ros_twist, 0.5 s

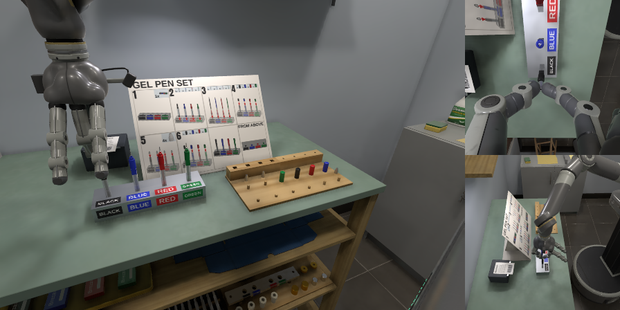R 696 143 166, 2 -1 -100, -94 34 -2, 1, tips 0 -16 176, 30 125 157, 0 8 176, -30 125 157. Camera 169 194 389, 69 -56 -46, -62 -79 3

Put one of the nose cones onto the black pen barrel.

twist: {linear: {x: 0.000, y: 0.000, z: -0.016}, angular: {x: 0.00, y: 0.00, z: 0.00}}
gripper: {position: 0.000}
thumb: {thumb_x: 0.000, thumb_y: 0.000, thumb_z: 0.000}
index: {index_x: 0.000, index_y: 0.000, index_z: 0.000}
middle: {middle_x: 0.000, middle_y: 0.000, middle_z: 0.000}
ring: {ring_x: 0.000, ring_y: 0.000, ring_z: 0.000}
